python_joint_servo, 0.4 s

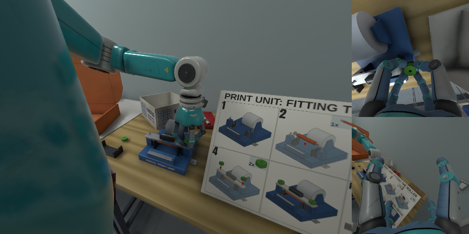R joints 25 45 0 126 -84 52 -89, 430 -166 422, 40 91 -7, 85 -40 -36, 126, tips 0 -73 123, 72 0 123, 0 72 123, -72 0 123. L joints 38 66 -55 124 -113 85 33, 341 298 87, 0 0 -100, 87 -50 0, 24, tips 0 18 122, 19 0 122, 0 -19 123, -19 0 122. Torso joints 550. Base. Head 54 27. Camera 130 74 334, 52 72 -46, 81 -59 0
right.servo_j([0.435, 0.780, 0.006, 2.199, -1.460, 0.914, -1.560])
right.gripper.move(0.126)
right.move_thumb(0.000, -0.073, 0.123)
right.move_index(0.072, 0.000, 0.123)
right.move_middle(0.000, 0.072, 0.123)
right.move_ring(-0.072, 0.000, 0.123)
left.servo_j([0.662, 1.150, -0.961, 2.167, -1.981, 1.483, 0.569])
left.gripper.move(0.024)
left.move_thumb(0.000, 0.018, 0.122)
left.move_index(0.019, 0.000, 0.122)
left.move_middle(0.000, -0.019, 0.123)
left.move_ring(-0.019, 0.000, 0.122)
torso.move(0.550)
base.move(0.000, 0.000, 0.000)
head.move(0.944, 0.476)

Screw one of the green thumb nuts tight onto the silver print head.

left.servo_j([0.660, 1.150, -0.959, 2.166, -1.981, 1.484, 0.577])
left.gripper.move(0.036)
left.move_thumb(0.000, 0.025, 0.123)
left.move_index(0.024, 0.000, 0.123)
left.move_middle(0.000, -0.025, 0.123)
left.move_ring(-0.025, 0.000, 0.123)
head.move(0.941, 0.473)
